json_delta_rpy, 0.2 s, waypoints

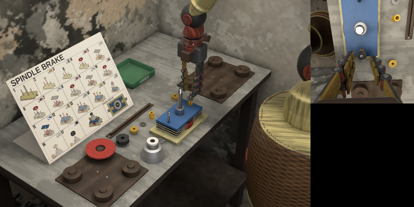R 422 -174 128, 0 0 -100, 91 -41 0, 34. Base. Camera 223 1225 1072, 19 -79 -58, -97 -22 -1

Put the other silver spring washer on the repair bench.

{"arm": {"position": {"x": 0.3, "y": 0.8, "z": -21.8}, "rotation": {"roll": 0.3, "pitch": 0.2, "yaw": 0.5}}, "base": {"forward": 0.6, "left": -0.6, "turn_left": 0.0}}
